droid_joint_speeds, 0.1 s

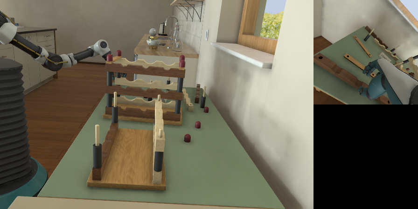R joints 55 -3 58 -28 -80 45, 689 -277 80, 0 0 -100, 71 -70 0, 39, tips 15 20 124, 24 74 126, 6 74 125, -10 40 66, -21 39 59. Torso joints 248. Base. Camera -287 -1562 455, 69 65 -32, 70 -71 7

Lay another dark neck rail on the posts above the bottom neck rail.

[-0.04, 0.00, -0.02, 0.00, 0.06, 0.03, 0.60, 0.000, 0.000, 0.000, 0.000, 0.000, 0.000, 0.000, 0.000, 0.000, 0.000, 0.000, 0.000, 0.000, 0.000, 0.000, 0.000, 0.000, 0.000, 0.00]
